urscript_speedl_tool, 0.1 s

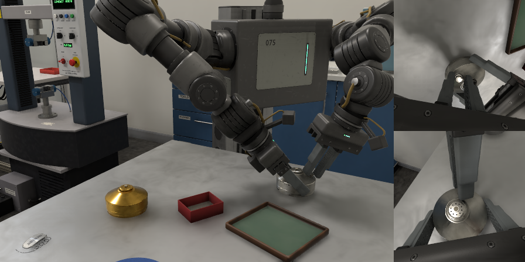R 218 353 751, 69 73 4, 6 0 -100, 84. L 252 323 738, -40 91 14, -90 -36 -25, 18. Base. Camera 374, 0 30 95, 100 1 0

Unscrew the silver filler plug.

speedl(in_tool([0.000, 0.000, 0.000, 0.00, 0.00, 0.00]), a=5) # right
rq_move(84) # right
speedl(in_tool([0.000, 0.000, 0.000, -0.01, -0.02, 2.00]), a=5) # left
rq_move(214) # left
set_base([0.000, 0.000, 0.00])
